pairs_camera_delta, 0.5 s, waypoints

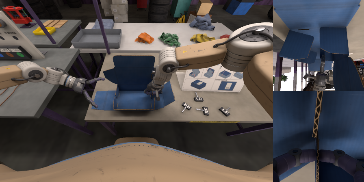R 100 22 612, -5 42 91, -100 -2 -5, 0, tips 0 -9 129, 0 5 129. L -210 7 551, 81 33 48, 0 -82 57, 126, tips 0 97 129, 0 -96 133. Base. Head 0 55. Camera 553, 0 -57 -82

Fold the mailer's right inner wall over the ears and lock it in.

R: position x=+0 y=+1 z=+1 rotation rx=+0.0 ry=-0.5 rz=+0.4 thumb thumb_x=+0 thumb_y=+9 thumb_z=-5 index index_x=+0 index_y=-13 index_z=-9 | L: position x=+14 y=+13 z=+12 thumb thumb_x=+0 thumb_y=+5 thumb_z=-3 index index_x=+0 index_y=-6 index_z=-5 | base forward=+0 left=+1 turn_left=+0.0
